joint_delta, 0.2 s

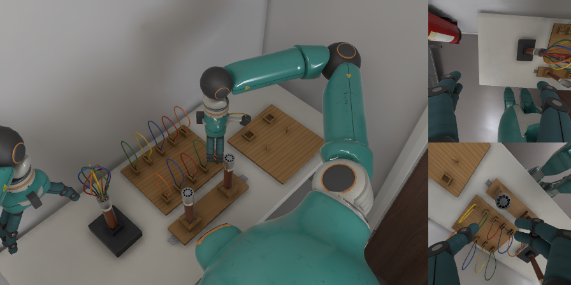R joints 86 77 -61 123 -80 92 113, 382 -230 210, 0 1 -100, -68 73 0, 58, tips 0 -44 144, 12 31 132, -12 30 132. L joints 113 71 -71 102 -67 102 -31, 430 209 351, 1 1 -100, 0 -100 -1, 126, tips 0 75 145, 12 -74 147, -12 -74 147. Torso joints 473. Base. Camera -105 275 1155, 42 -43 -80, -72 -70 0

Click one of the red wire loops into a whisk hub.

R497479500483485506396484t500510488i500490498m500494499 L501501500500500500500500 B500500500
